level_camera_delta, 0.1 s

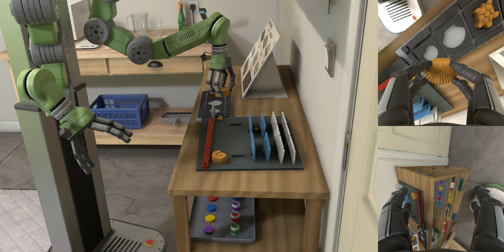R -255 511 965, 60 80 -2, -80 60 -1, 126, tips 18 -74 147, 18 74 147, -18 74 147, -18 -74 147. L 96 544 1493, 4 100 0, 67 -2 74, 35, tips 19 25 146, 18 -26 146, -18 -30 146, -18 29 146. Base. Camera 640, -3 42 91, 100 6 0

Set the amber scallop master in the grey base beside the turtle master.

R500500500i500500500 L490504532500460502485t499485495i500523492m500527491r500473490 B500500500
